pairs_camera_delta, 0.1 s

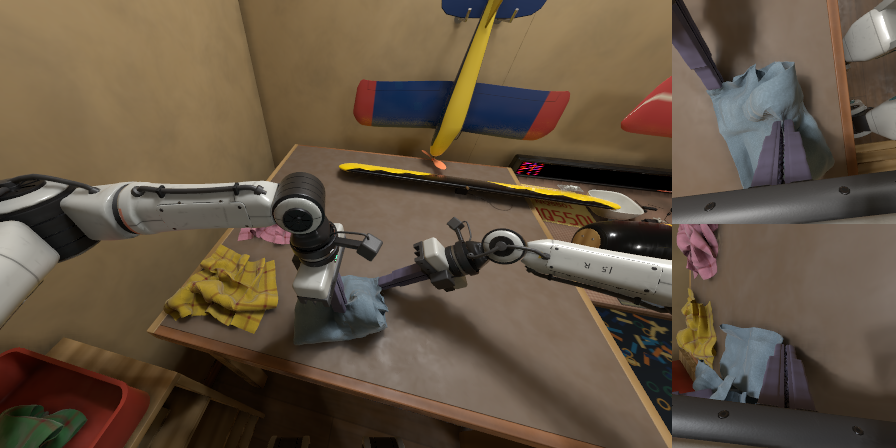R 121 145 554, -70 41 59, 69 59 41, 2. L 8 161 452, 20 72 66, -23 69 -69, 3. Base. Head 0 45. Camera 1300, 0 -71 -71

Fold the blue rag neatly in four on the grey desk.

R: position x=+0 y=+1 z=-1 grip=-2 | L: position x=+1 y=+0 z=+4 rotation rx=+0.0 ry=-0.5 rz=+0.2 grip=-3 | base forward=+0 left=+0 turn_left=+0.0 | head pan=+0.1 tilt=+0.0
